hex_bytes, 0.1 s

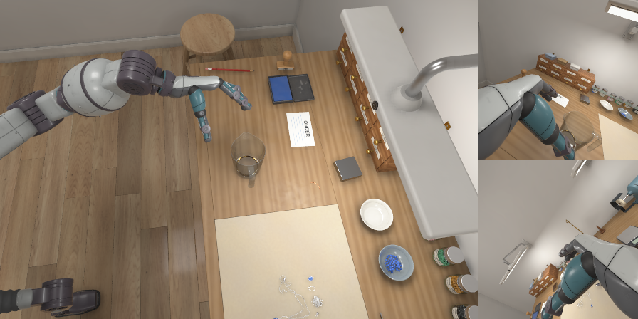R 11 542 -214, 13 8 99, 99 4 -13, 119, tips 21 -14 152, 30 130 154, 6 130 155. L -32 711 448, 53 64 -55, -71 0 -70, 119, tips 21 14 152, 30 -130 154, 6 -130 154. Camera 871, 0 91 42, 100 0 0

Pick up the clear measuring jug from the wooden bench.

8008007FF800800800000800800800800800800800800800800800800800800800000800800800800800800800800800
